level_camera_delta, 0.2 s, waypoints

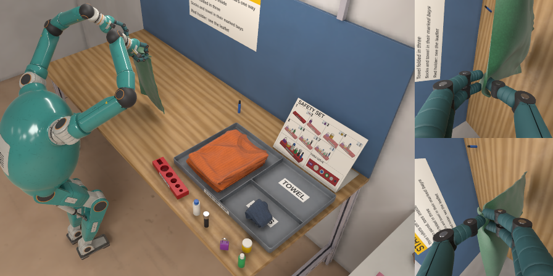R -317 1016 1721, 45 71 54, -64 68 -36, 0, tips 0 -6 143, 12 5 144, -12 8 145. L -447 997 1895, 64 71 31, -49 68 -55, 0, tips 0 7 143, 12 -9 145, -12 -10 146. Base. Camera 1488, -1 68 74, 100 1 0

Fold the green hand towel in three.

R500500499500500500500t500515492i500489495m500486493 L500499498500500500499t500485492i500513494m500514494 B451472504
